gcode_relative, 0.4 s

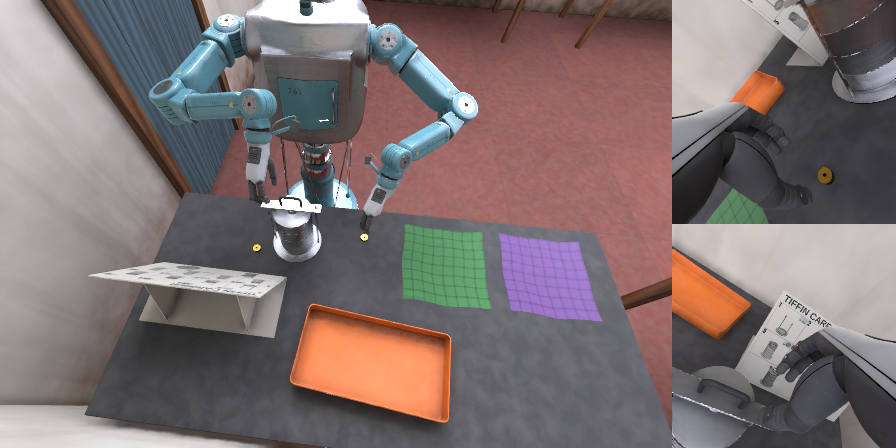R 530 -58 295, 0 12 -99, 97 -24 -3, 45, tips 15 16 124, 21 76 125, 4 76 125. L 488 232 118, 0 0 -100, -92 38 0, 55, tips 15 -12 125, 21 -82 126, 4 -82 125. Base. Camera 1022 147 965, -51 -2 -86, -7 100 2

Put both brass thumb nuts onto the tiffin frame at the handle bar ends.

T1 G91 G1 X14.2 Y-82.9 Z0.5 A-2.6 B-0.4 C11.4 S44.9
T2 G91 G1 X6.8 Y-6.3 Z-61.4 A-0.1 B0.0 C-0.2 S55.2
